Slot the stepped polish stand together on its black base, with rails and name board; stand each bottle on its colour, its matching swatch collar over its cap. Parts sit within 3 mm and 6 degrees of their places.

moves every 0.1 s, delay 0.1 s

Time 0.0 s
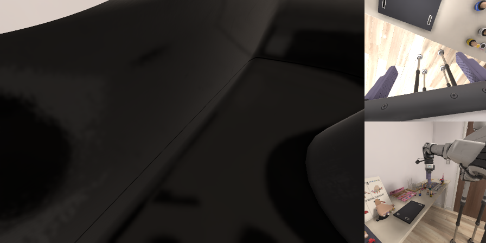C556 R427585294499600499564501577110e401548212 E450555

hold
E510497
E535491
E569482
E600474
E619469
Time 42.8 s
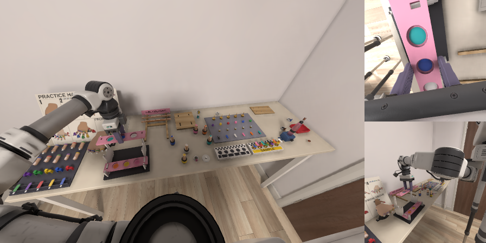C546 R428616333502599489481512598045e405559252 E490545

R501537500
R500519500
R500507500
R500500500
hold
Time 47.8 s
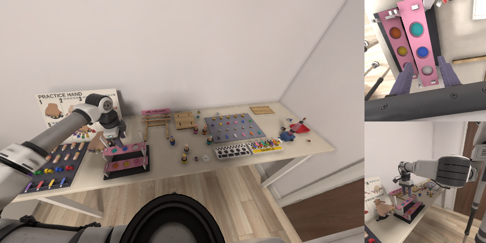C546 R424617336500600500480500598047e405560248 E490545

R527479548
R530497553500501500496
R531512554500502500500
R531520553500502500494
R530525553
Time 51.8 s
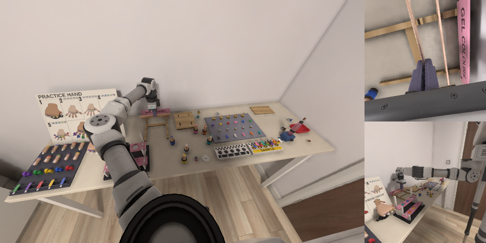C546 R452629398500600502486498599003e432568309 E490545

R496464447506498501500e457477446
R495473437507498500500e456484436
R495475436507499500500
R495476436508499501500
R495476435508499501500
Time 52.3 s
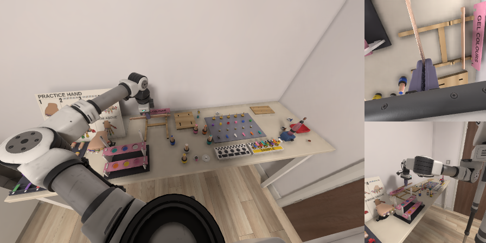C546 R449613368497599515484484597003e412557278 E490545

R495476435507499500500
R494476436507498500500
R493474436508498501500
R492472437507499501500e498502423
R487465442506499501500e504504427
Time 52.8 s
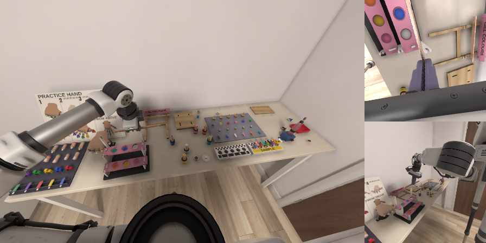C546 R446602338494596528482471594003e406553247 E490545

R480459449505499500500e510504433
R472452459
R468453467501500500500
R467479474
R471513480
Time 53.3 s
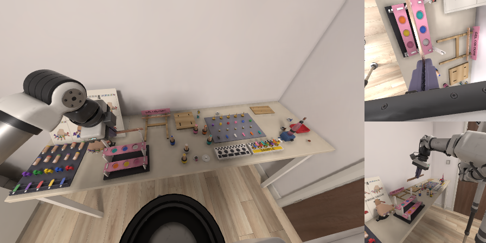C546 R434581315493594534482466592003e410554216 E490545

R481544488
R493561496
R500570500
R501571500
R501570500
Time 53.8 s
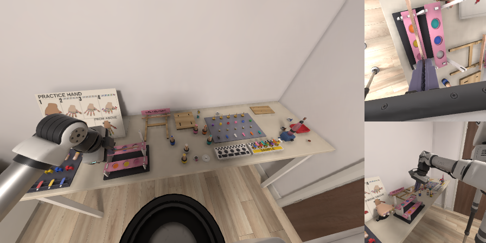C546 R428607311493594533481466592003e412569206 E490545

R501566500
R501555499
R501541499
R500522499
hold
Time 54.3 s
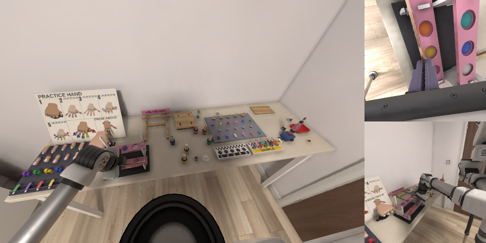C546 R428636311493594534481466592003e413585203 E490545

hold
R500499500
R500500500
R500504500
R499507500499500501500
R499508500
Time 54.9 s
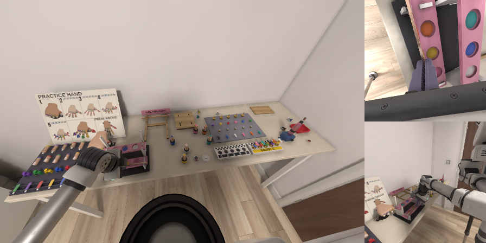C546 R428637311493594533481466592003e413586203 E490545

R500506501
R500505500
R500504500
R500503500
hold
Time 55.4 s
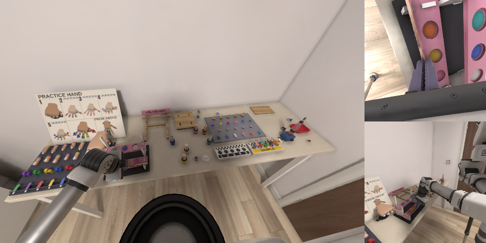C546 R427640311492594533481466592003e413587204 E490545

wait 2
R500501500
R500503500
R500503499
R501502498
R501502498
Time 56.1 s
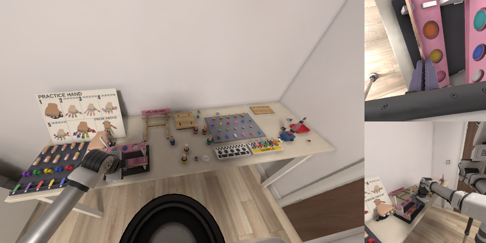C546 R427641311492594533481466592003e414588204 E490545

R501502498499500499500
R501502497492500498500
R500503497485500496500
R500503498481500496500
R500503498481500496500
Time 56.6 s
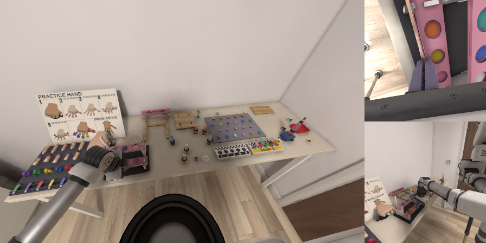C546 R427641311495597524481475595003e411585209 E490545

R501502499484500497500
R500502499487500498500e492495525
R500502500493500499500
R500501500
hold
